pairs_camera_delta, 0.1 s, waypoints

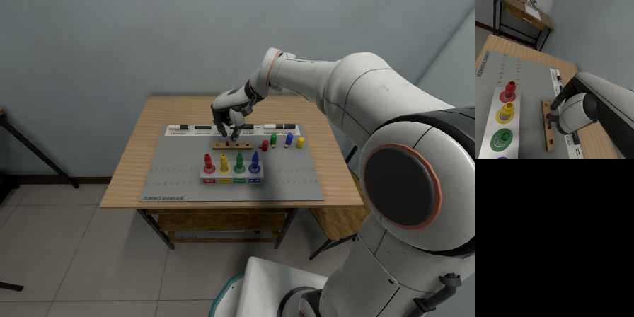R -31 -86 727, 0 65 76, -84 -41 35, 4, tips 22 48 177, 23 85 178, 9 62 105, -14 57 94, -30 56 85. Camera 1435, 0 -63 -78

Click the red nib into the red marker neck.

position x=-5 y=-1 z=+21 rotation rx=+0.7 ry=+0.2 rz=+0.6 grip=-1 thumb thumb_x=+0 thumb_y=+0 thumb_z=+0 index index_x=+0 index_y=+0 index_z=+0 middle middle_x=+0 middle_y=+0 middle_z=+0 ring ring_x=+0 ring_y=+0 ring_z=+0 little little_x=+0 little_y=+0 little_z=+0
